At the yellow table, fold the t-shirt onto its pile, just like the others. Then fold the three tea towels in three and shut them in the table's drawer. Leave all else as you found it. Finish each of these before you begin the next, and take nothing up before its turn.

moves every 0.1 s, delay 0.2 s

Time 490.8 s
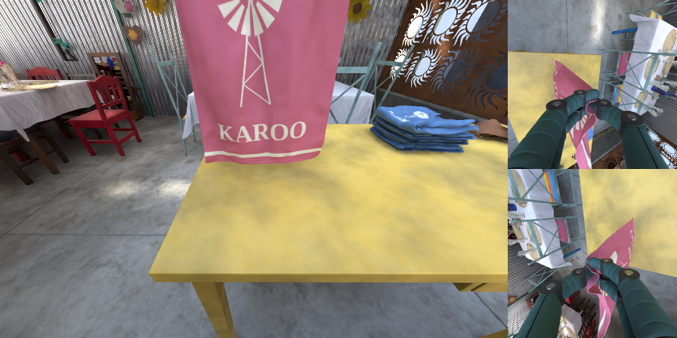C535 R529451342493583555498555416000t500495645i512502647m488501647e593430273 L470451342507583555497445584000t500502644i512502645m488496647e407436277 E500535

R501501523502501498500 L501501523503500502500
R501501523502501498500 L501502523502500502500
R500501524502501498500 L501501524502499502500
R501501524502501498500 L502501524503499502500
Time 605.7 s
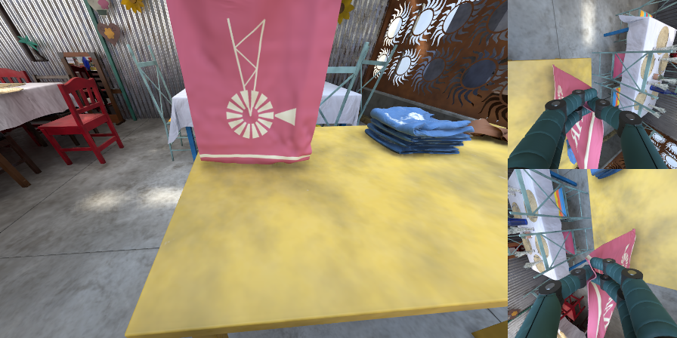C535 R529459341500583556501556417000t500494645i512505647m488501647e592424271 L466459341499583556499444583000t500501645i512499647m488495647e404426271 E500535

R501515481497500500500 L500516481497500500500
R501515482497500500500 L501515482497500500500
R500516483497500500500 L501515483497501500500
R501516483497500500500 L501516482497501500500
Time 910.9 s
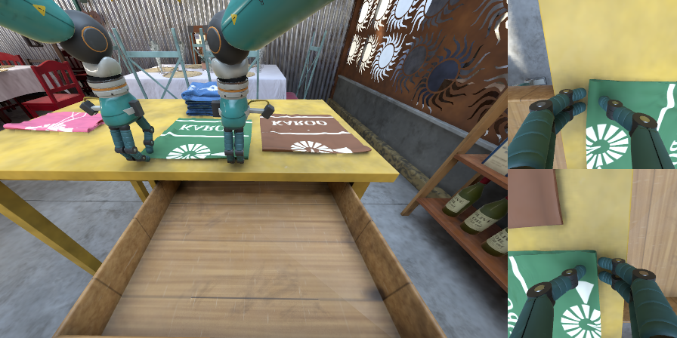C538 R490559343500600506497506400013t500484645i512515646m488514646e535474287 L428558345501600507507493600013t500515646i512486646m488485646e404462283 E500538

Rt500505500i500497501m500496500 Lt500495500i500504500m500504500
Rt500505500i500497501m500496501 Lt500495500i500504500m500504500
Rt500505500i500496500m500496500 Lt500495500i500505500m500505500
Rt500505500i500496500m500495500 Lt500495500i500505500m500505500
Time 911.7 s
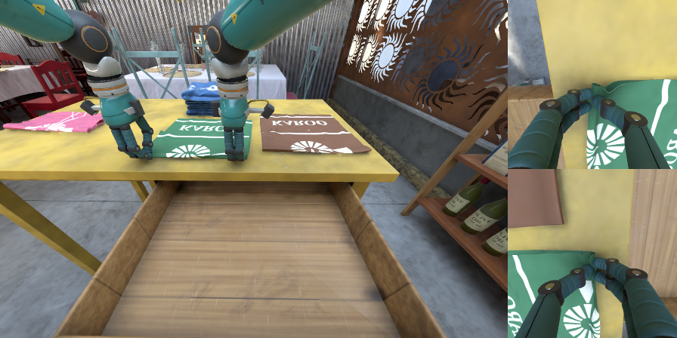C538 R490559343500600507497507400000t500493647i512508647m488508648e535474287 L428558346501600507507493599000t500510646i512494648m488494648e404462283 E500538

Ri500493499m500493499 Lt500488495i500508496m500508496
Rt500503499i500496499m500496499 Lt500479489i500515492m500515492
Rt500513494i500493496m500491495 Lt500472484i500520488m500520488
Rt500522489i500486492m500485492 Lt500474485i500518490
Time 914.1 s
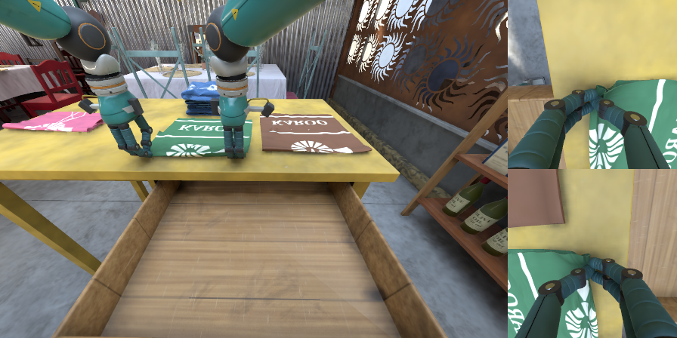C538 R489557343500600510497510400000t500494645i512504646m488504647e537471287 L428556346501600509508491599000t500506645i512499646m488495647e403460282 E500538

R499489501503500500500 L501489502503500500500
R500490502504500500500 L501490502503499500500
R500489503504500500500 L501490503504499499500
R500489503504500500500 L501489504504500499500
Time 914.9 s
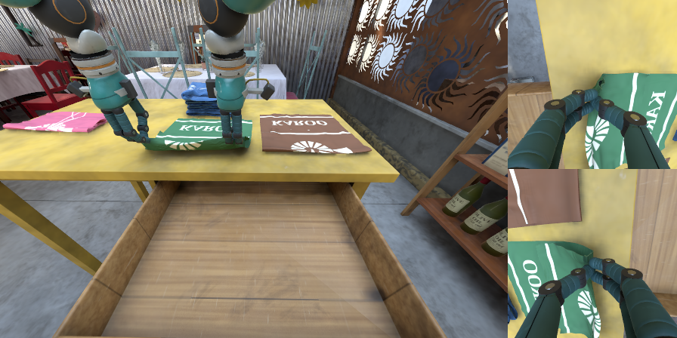C538 R489548346501598520497520402000t500494645i512504646m488504647e539461288 L429548348501598519507481598000t500506645i512499645m488495647e401452279 E500538

L500499501501500500500
hold
R500501500
hold
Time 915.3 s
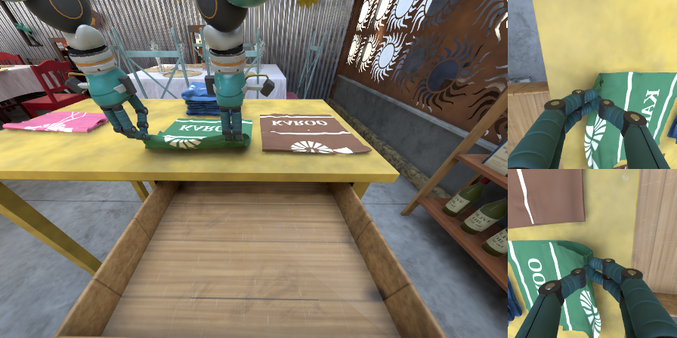C538 R489547346501598521497521402000t500494645i512504646m488504647e540460288 L429547349501598521507479598000t500506645i512499645m488495647e400452279 E500538

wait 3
R500501499
hold
R500501500
hold
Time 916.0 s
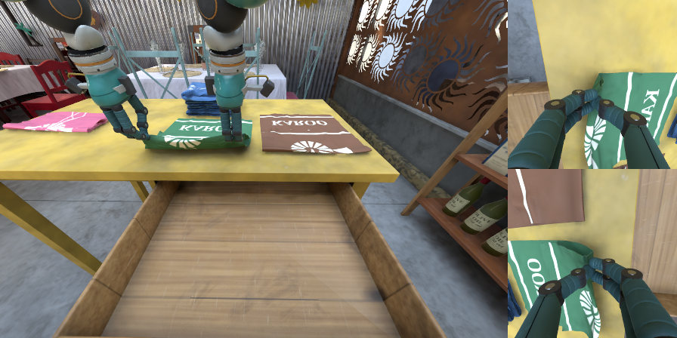C538 R489548346501598521497521402000t500494645i512504646m488504647e540460288 L429547349501598521507479598000t500506645i512499645m488495647e400452279 E500538

hold
R500497501501500500500 L500497501
R500494503 L500494503501500500500
R500491505502500500500 L500490505502499500500
R500489505502500500500 L500489506502499500500
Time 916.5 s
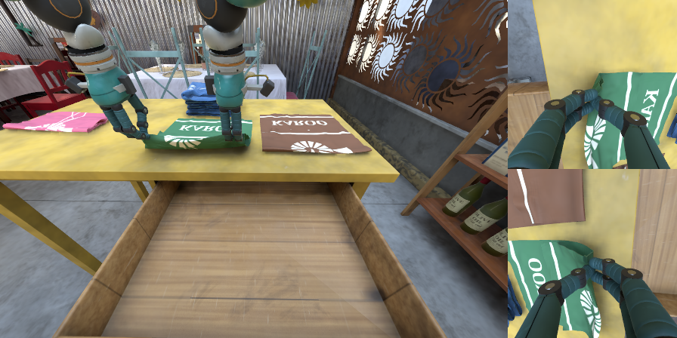C538 R489546347501598521497521402000t500494645i512504646m488504647e540460288 L429545349501598521507479597000t500506645i512499645m488495647e400451279 E500538

R501485507502501500500 L500485508502500500500
R501482508503501500500 L499482509503500500500
R501479509504500500500 L499479510504500500500
R501477510504500499500 L500477510504500500500
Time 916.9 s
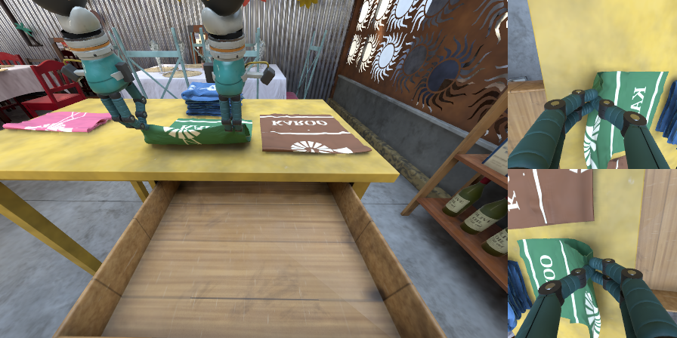C538 R489539350501597526496526403000t500494645i512504646m488504647e540456288 L429538353501597526506474596000t500506645i512499645m488495647e400448278 E500538

R501475509504501499500 L501475509504499500500
R501475508504501500500 L501474508504499499500
R501474507504500500500 L501474507504499499500
R502474506504500500500 L502475505504500500500
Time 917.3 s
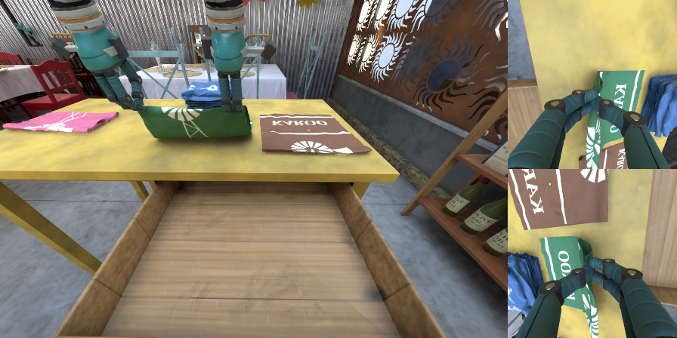C538 R490528354502595532496532405000t500494645i512504646m488504647e541450287 L429527357502595532505468595000t500506645i512499645m488495647e399443276 E500538

R502473504504500500500 L502473504503500500500
R502473503503500500500 L502473502503499500500e500484495
R502474504502500500500e502483496 L502474502e501484495
R502474503502499500500 L503474502502500500500
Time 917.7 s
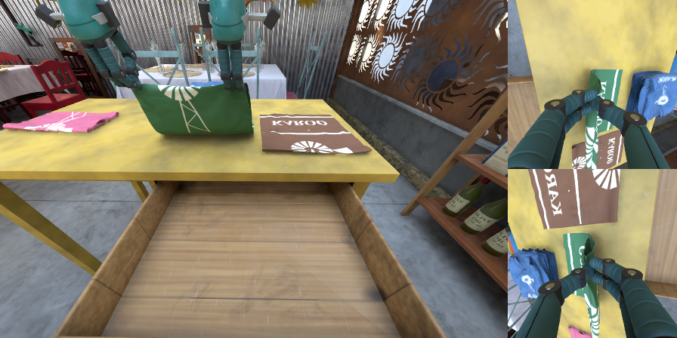C538 R490517356502593536496536407000t500494645i512504646m488504647e543442286 L430516359502593536504464593000t500506645i512500645m488495647e399437274 E500538

R503472504502499500500 L502472503503500500500
R503473503502500500500 L503473502
R503474502503500500500 L503474501502499500500
R504473502503499499500 L504473501503499500500
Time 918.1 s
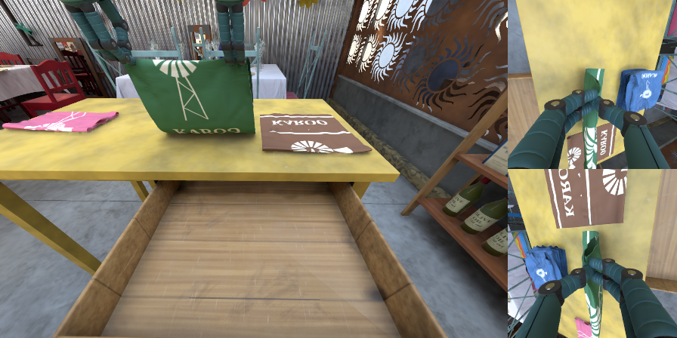C538 R492506357501592539496539408000t500494645i512504646m488504647e544436285 L431504360502592539504461592000t500506645i512500645m488495647e399432272 E500538

R505474501 L505474500
R506474499501499500500 L506474500501499500500
R509475497 L508475497
R510475494 L510475494
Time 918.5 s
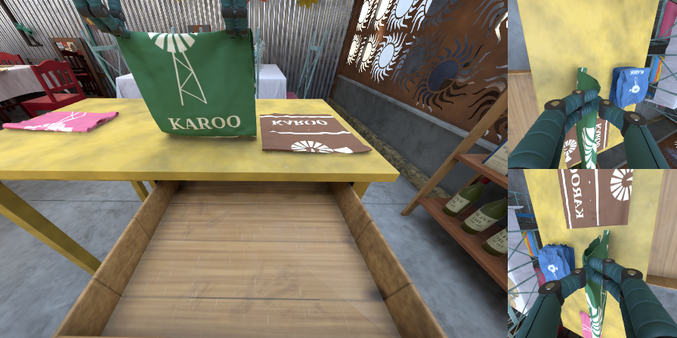C538 R494493358501591542498542409000t500494645i512504646m488504647e547429283 L433491360501591542502458591000t500506645i512500645m488495647e399428270 E500538

R511477492 L511477490
R512479490500499500500 L512480488500499500500
R514482488 L514482486
R515485486 L515485484e503486492
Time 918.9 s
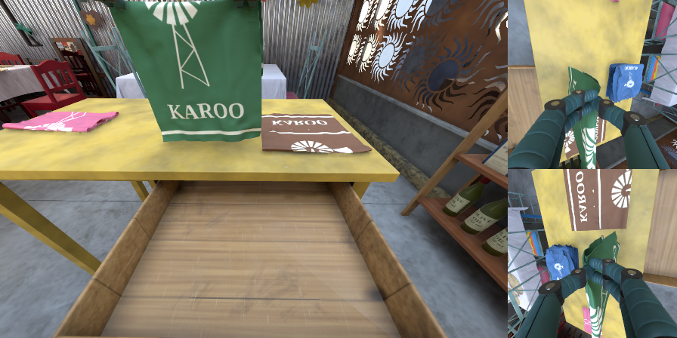C538 R498484354501591542498542409000t500494645i512504646m488504647e553422280 L438483356501591542502458591000t500506645i512500645m488495647e400423267 E500538

R516492483 L516491482
R516496481499499500500 L516496479499499500500
R516500479 L515500478498499500500
R515500479498500500500 L515500478
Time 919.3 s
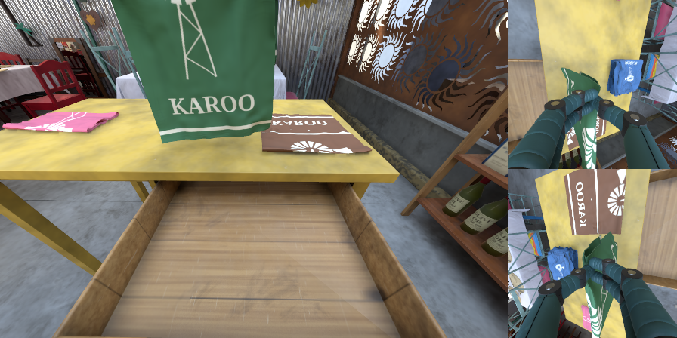C538 R506480346500591541499541409000t500494645i512504646m488504647e562416276 L445479347500591541501459591000t500506645i512500645m488495647e400418264 E500538

R514500478 L515500477499500500500
R514500477e517488488 L513500476498500500500
R514499477499499500500 L513499476
R513500477498499500500 L513500476499499500500
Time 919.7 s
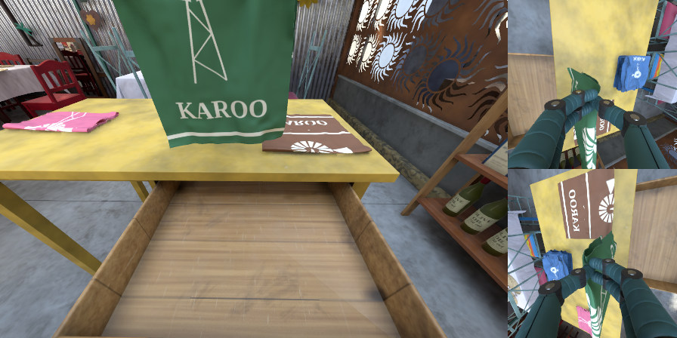C538 R512480338500591540499540409000t500494645i512504646m488504647e571412271 L451479338500592540501460592000t500506645i512500645m488495647e400415261 E500538

R513500477 L513500477499499500500
R513500477498500499500 L513500477498500500500e502491493
R512500477 L512500476498500500500
R512500476 L512500475498500500500
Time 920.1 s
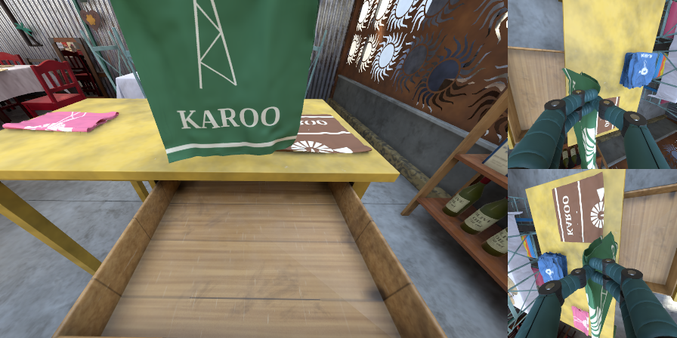C538 R517480327500592539500539408000t500494645i512504646m488504647e579408266 L456479328500592539500461592000t500506645i512500645m488495647e400412258 E500538

R513502476498499500500 L512501476498500500500
R513502477497499500500 L513502476497500500500
R512505478497500500500 L512505477497500500500
R511507478497500500500 L511508477497500500500
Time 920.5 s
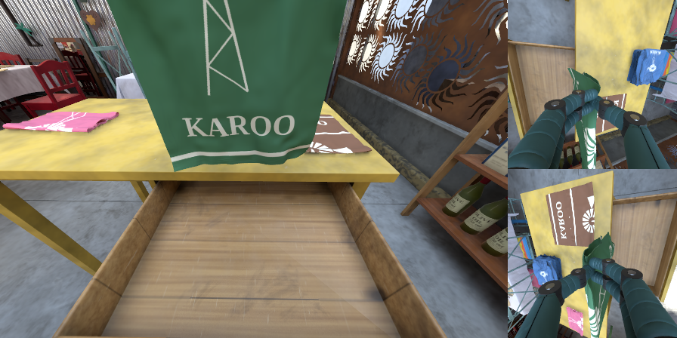C538 R523481316500593536501536407000t500494645i512504646m488504647e586407261 L463479315500594535500465594000t500506645i512500645m488495647e401409256 E500538

R510508479497500500500 L510508479497500500500
R509508482497500500500e509498492 L509508482
R507507485 L507507486498500500500
R506506488498500499500 L505506488
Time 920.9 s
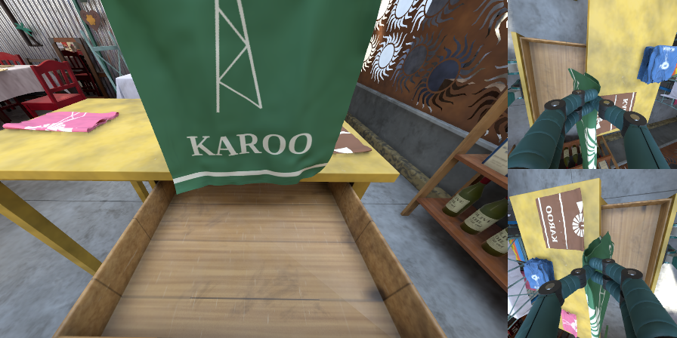C538 R527484307499595532501532405000t500494645i512504646m488504647e591407258 L467483307500595532500468595000t500506645i512500645m488495647e402408256 E500538

R504505491 L504505491
R503504493 L503503493499500500500e503498500
Le503496498
L501501499
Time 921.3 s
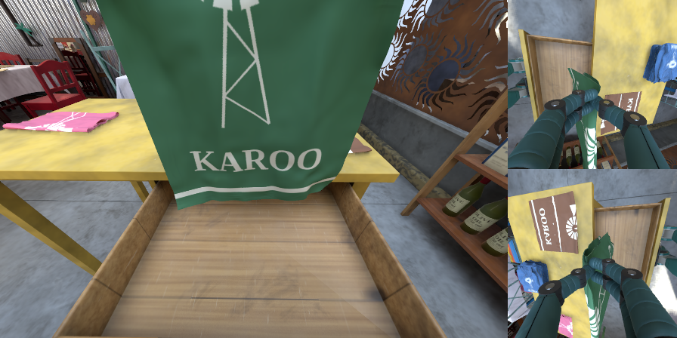C538 R529486303500595531501531405000t500494645i512504646m488504647e593406256 L468485303500595531500469595000t500506645i512500645m488495647e404407256 E500538

R500499500
hold
hold
hold
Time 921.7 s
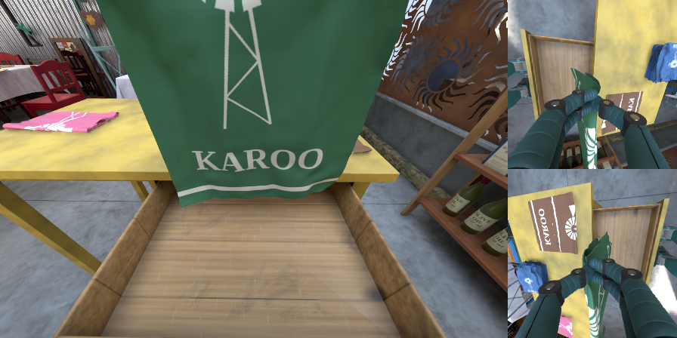C538 R529486303500595531501531405000t500494645i512504646m488504647e594406256 L469485303500595531500469595000t500506645i512500645m488495647e404406256 E500538

hold
hold
hold
hold
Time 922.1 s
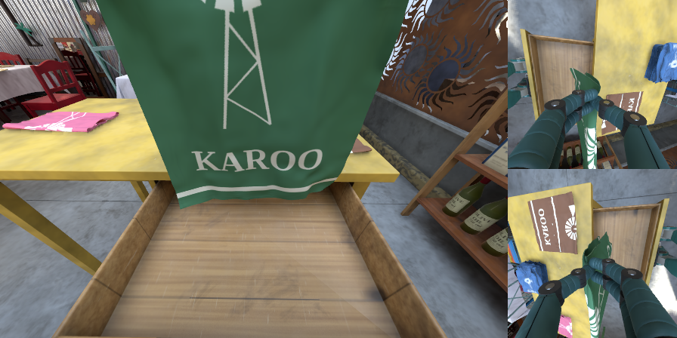C538 R529486303500595531501531405000t500494645i512504646m488504647e593406256 L468485303500595531500469595000t500506645i512500645m488495647e404406256 E500538

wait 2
R500501501 L500501501
R500503502 L500503502
R500506504 L499506504
R500507505 L499507505
R499508506 L499508506
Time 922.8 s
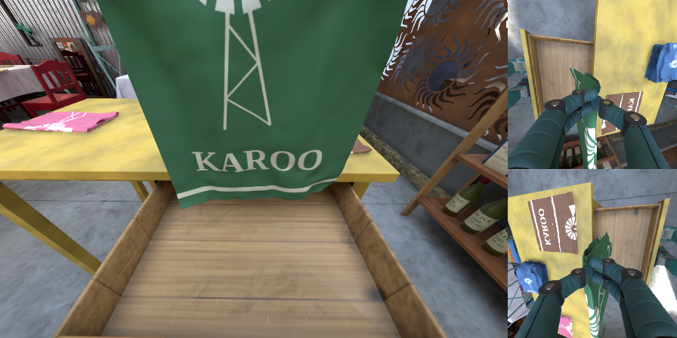C538 R529488304500595531501531405000t500494645i512504646m488504647e593407257 L468486304500595531500469595000t500506645i512500645m488495647e404407257 E500538

R499510507 L500510507
R500512508 L500512507
R500514509 L500513508
R499514508500500501500 L499514508
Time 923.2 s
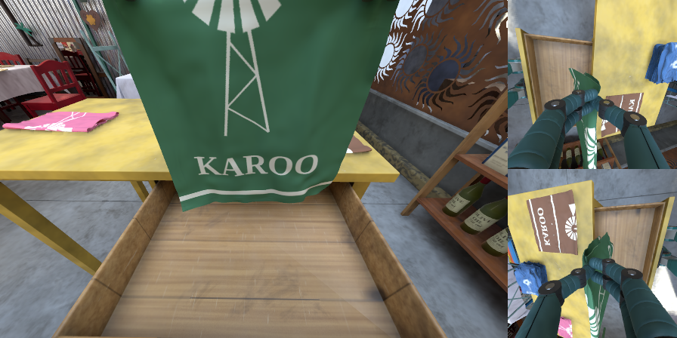C538 R529492307500595531501531405000t500494645i512504646m488504647e592409260 L468491307499595531500469595000t500506645i512500645m488495647e405409260 E500538

R499514508 L499515508
R499515507 L499515508
R499515507 L500515507
R500515506 L500515506
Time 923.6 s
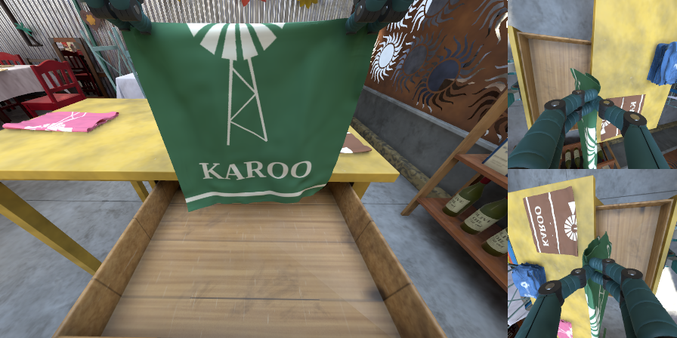C538 R529498310499595531501531405000t500494645i512504646m488504647e590412264 L468497310500595531500469595000t500506645i512500645m488495647e406412263 E500538

R500515506e494503506 L500515505
R500516505e494505507 L500515505
R500515504e495506507 L499516504
R500516504 L500516504
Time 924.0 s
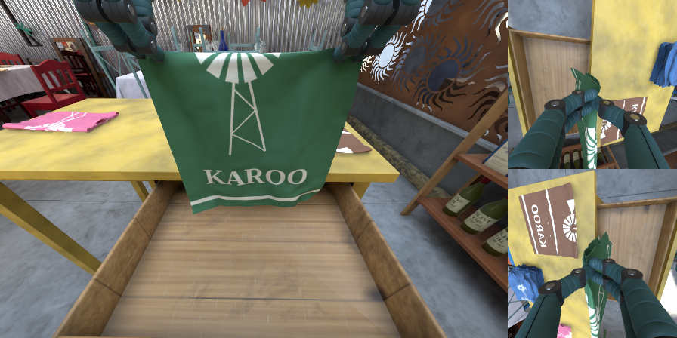C538 R528504313500595531501531405000t500494645i512504646m488504647e588414267 L468503313499595531500469595000t500506645i512500645m488495647e408415267 E500538

R500516504 L500516504
R500516504 L500516504
R500516504 L500516503e505505506
R500514503 L500515502
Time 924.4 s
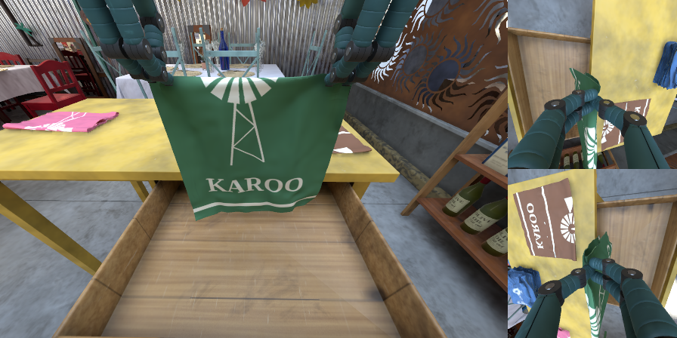C538 R528511315500595531501531405000t500494645i512504646m488504647e587418270 L468510314499595531500469595000t500506645i512500645m488495647e409418270 E500538

R500513502 L500512502
R500511501 L500511502
R500509501 L500509501
R500507500 L500507500
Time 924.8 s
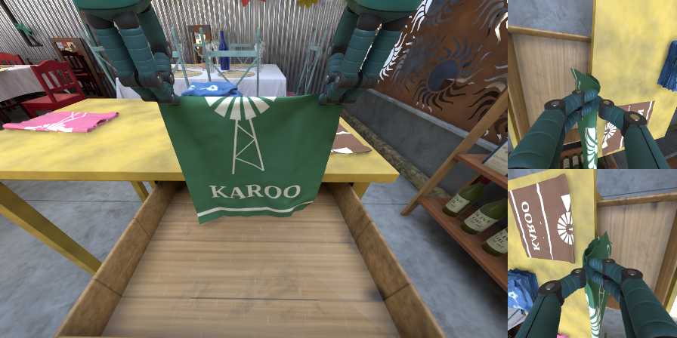C538 R529518316500595531501531405000t500494645i512504646m488504647e585421273 L468516316499595531500469595000t500506645i512500645m488495647e411421272 E500538

R500505500 L500505500
hold
hold
hold
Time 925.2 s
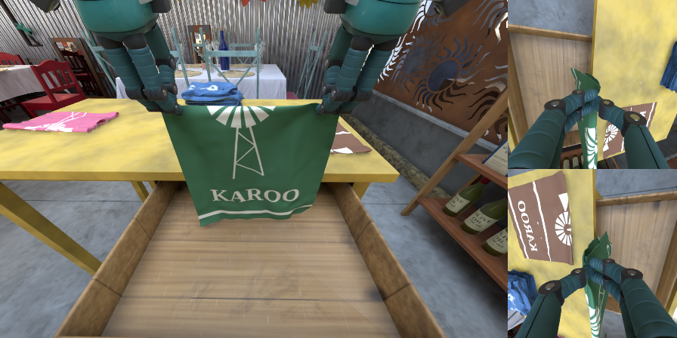C538 R529520316500595531501531405000t500494645i512504646m488504647e585422274 L468519316499595531500469595000t500506645i512500645m488495647e411422273 E500538

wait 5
R500499501
hold
hold
hold
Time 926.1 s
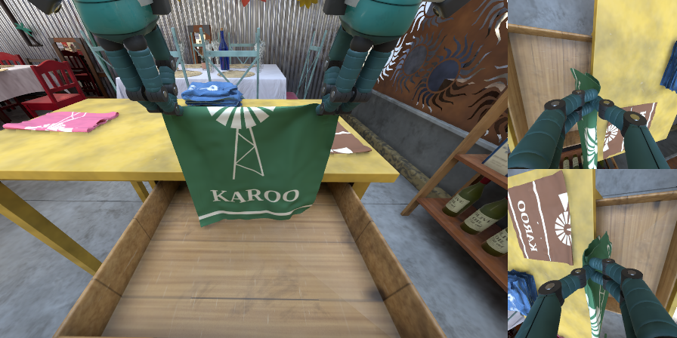C538 R529520316500595531501531405000t500494645i512504646m488504647e585422274 L468519316499595531500469595000t500506645i512500645m488495647e411422273 E500538

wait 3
R500502499 L500502500
R500505499 L500505500
R500508499 L500508500
R500510499 L500510499
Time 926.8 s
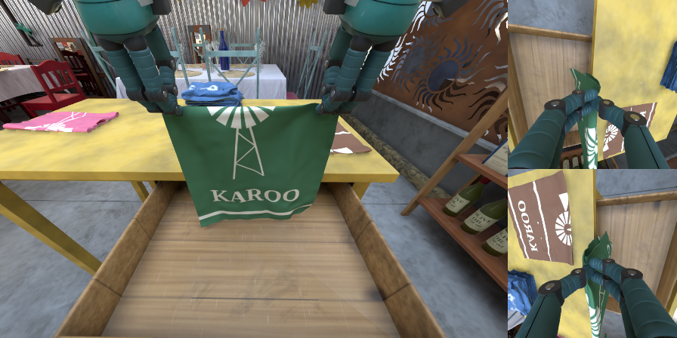C538 R529521316500595531501531405000t500494645i512504646m488504647e585422274 L468519316500595531500469595000t500506645i512500645m488495647e412422274 E500538

R500512497 L500512497
R500513494499501500500 L500512493499500500500
R500510490 L500510489
R500507486498500500500e498499501 L500507487499500499500e501499500
